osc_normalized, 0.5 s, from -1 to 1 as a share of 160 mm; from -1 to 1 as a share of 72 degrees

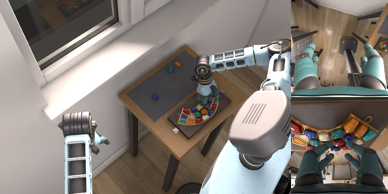R 285 -355 56, -39 9 -92, -22 -98 0, 29, tips 18 -22 131, 19 23 131, -19 21 131, -19 -22 131. L 457 219 389, 0 0 -100, 0 -100 0, 112, tips 19 66 131, 19 -66 131, -19 -66 131, -19 66 131. Base. Camera 131 406 1366, 27 -41 -87, -81 -58 2

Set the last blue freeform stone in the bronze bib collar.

[0.491, 0.166, 0.040, 0.002, 0.000, 0.400, 0.40, 0.000, -0.021, 0.001, 0.000, 0.012, 0.002, 0.000, 0.023, -0.001, 0.000, -0.020, 0.000, 0.000, 0.000, 0.000, 0.000, 0.000, 0.000, -1.00, 0.000, 0.000, 0.000, 0.000, 0.000, 0.000, 0.000, 0.000, 0.000, 0.000, 0.000, 0.000, 0.000, 0.000, 0.000]
